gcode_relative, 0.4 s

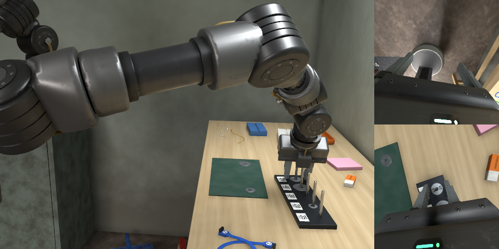R 589 -676 26, 50 4 -87, 9 -100 0, 37. L 454 -51 144, 0 0 -100, 0 -100 0, 110. Camera -375 -604 399, 94 21 -26, 22 -97 1

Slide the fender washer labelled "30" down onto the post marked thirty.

T1 G91 G1 X0.2 Y-0.3 Z-0.5 A0.0 B0.0 C0.0 S19.4
